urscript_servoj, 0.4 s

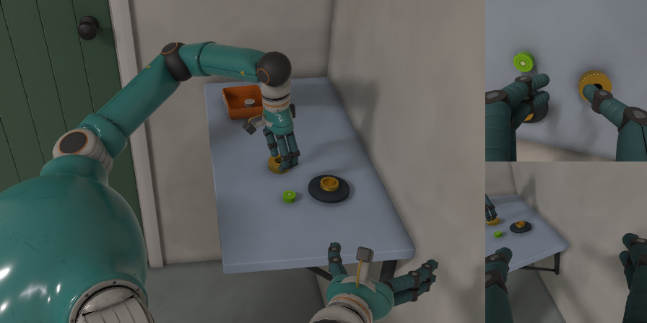R joints 33 75 55 121 -76 67 -100, 497 -328 190, 75 61 -25, 65 -75 12, 126, tips 0 -75 146, 12 74 147, -12 74 147. L joints 142 63 -74 97 -75 101 160, 543 123 72, 11 1 -99, -6 100 0, 39, tips 0 29 145, 12 -28 147, -12 -28 147. Torso joints 225. Base. Camera 87 -786 809, 30 75 -59, 93 -37 0
servoj([0.5828, 1.3097, 0.9660, 2.1168, -1.3295, 1.1630, -1.7393]) # right
rq_move(0) # right
set_thumb([0.000, -0.075, 0.146]) # right
set_index([0.012, 0.074, 0.147]) # right
set_middle([-0.012, 0.074, 0.147]) # right
servoj([2.4801, 1.1042, -1.2995, 1.6865, -1.3007, 1.7562, 2.7951]) # left
rq_move(176) # left
set_thumb([0.000, 0.029, 0.145]) # left
set_index([0.012, -0.028, 0.147]) # left
set_middle([-0.012, -0.028, 0.147]) # left
set_torso([0.225])
set_base([0.000, 0.000, 0.0000])

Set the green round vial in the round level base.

servoj([0.5834, 1.3097, 0.9669, 2.1173, -1.3287, 1.1632, -1.7389]) # right
servoj([2.5133, 0.9228, -1.3513, 1.5620, -1.2325, 1.7446, 2.8168]) # left
rq_move(175) # left
set_index([0.012, -0.028, 0.146]) # left
